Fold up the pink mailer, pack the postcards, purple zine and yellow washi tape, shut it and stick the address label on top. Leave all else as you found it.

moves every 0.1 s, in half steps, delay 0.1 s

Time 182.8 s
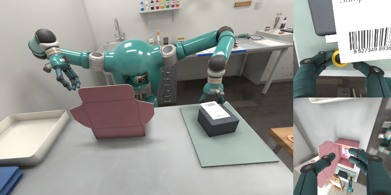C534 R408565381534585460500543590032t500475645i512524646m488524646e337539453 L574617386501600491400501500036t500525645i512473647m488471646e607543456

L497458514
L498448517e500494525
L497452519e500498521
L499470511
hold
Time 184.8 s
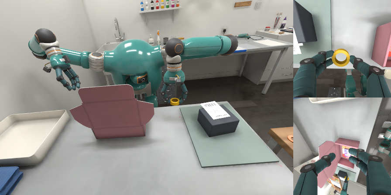C534 R409565381534585460500543591032t500475645i512524646m488524646e337539453 L521593376501599487400500500036t500525645i512473647m488471646e589546412

L399500486
L401502491
L402502494
L402502494
L402502494
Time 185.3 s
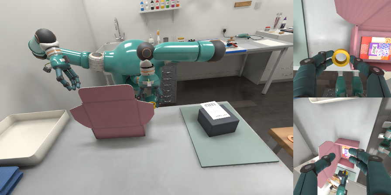C534 R409565381534585460500543591032t500475645i512524646m488524646e337539453 L494593372501599487400501500036t500525645i512473647m488471646e566546394

L403502495
L403502495e408492477
L405504495e412494483
L412510495e418498489
L440534493
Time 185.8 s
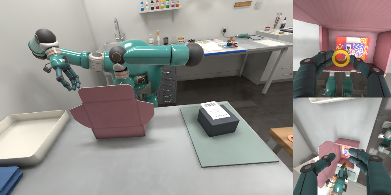C534 R409565381534585460500542591032t500475645i512524646m488524646e337539453 L467594371501599487400501500036t500525645i512473647m488471646e540545386

L471556494
L492564494
L500558496
L501546498t500489497i500513497m500502500
L500534500
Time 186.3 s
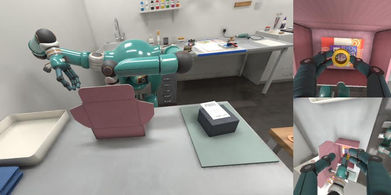C534 R409565381534585460500543591032t500475645i512524646m488524646e337539453 L458607370500599487400500500036t500525645i512473647m488471646e532551384

L500518500
hold
hold
L500500500
hold
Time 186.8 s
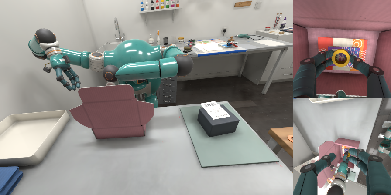C534 R409565381534585460500543590032t500475645i512524646m488524646e337539453 L458611369500599487400500500036t500525645i512473647m488471646e532554384

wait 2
Lt500494498i500508498m500502500
Lt500499500i500501500m500501500
Lt500501500i500499500m500499500
Lt500502500i500497500m500497500
Lt500503500i500496500m500495500
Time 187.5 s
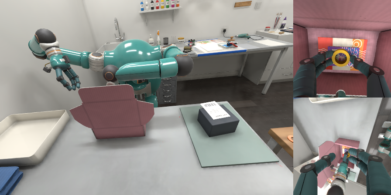C534 R409565381534585460500543590032t500475645i512524646m488524646e337539453 L458611369500599487400500500038t500526645i512471647m488471646e532554384

Lt500507500i500495500m500493500
Lt500507500m500492500
Li500498500m500493500
Lm500494501
hold
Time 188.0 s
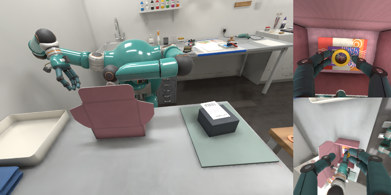C534 R409565381534585460500543590032t500475645i512524646m488524646e337539453 L458611369500599487400500500052t500534645i512467647m488463646e533554384

hold
hold
L500460504t500494500i500507500m500506500
L502420510t500488500i500512500m500512500
L503410511498494504500
L506424510501486507500t500495500i500506500m500512500
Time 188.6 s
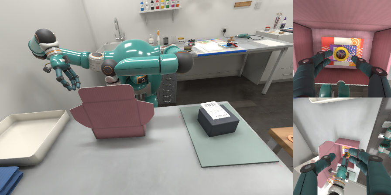C534 R409565381534585460500543591032t500475645i512524646m488524646e337539453 L458603370500599487400500500044t500530645i512471647m488465647e533549385

L513448509504472514500t500499500m500501500
L520472508505460521500t500495499i500505499m500503499
L526488507507454526500t500500501i500501500m500501500
L528492508507450526500t500496499i500503499m500505499
L527494509507450526500t500501500i500499500m500503500
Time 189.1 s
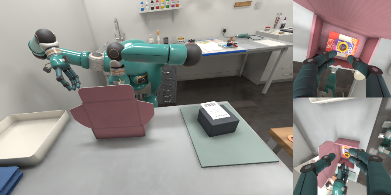C534 R409565381534585460500543590032t500475645i512524646m488524646e337539453 L462590373488599488405485471027t500521645i512480646m488474646e543545387

L525492509507450526500m500504500
L525492509507450526500
L527492509507450526500
L527494509507450526500e561502525
L525494509508454524500
